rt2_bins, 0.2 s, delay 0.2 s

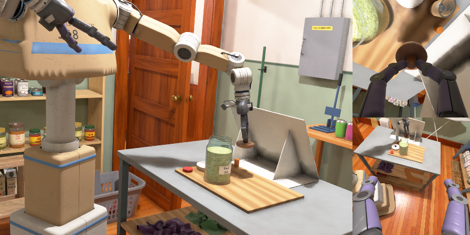R 353 -232 497, 27 75 -60, 96 -26 10, 126, tips 0 -74 146, 0 74 147. L 521 466 171, 17 4 -98, -24 97 0, 14, tips 0 16 145, 0 -15 146. Base. Camera 982 -933 530, -48 86 -20, 87 50 7

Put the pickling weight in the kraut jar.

0 128 128 128 128 128 128 0 128 128 128 128 128 128 125 121 140 128 128 127 255 128 128 128 128 128 128 128 128 128
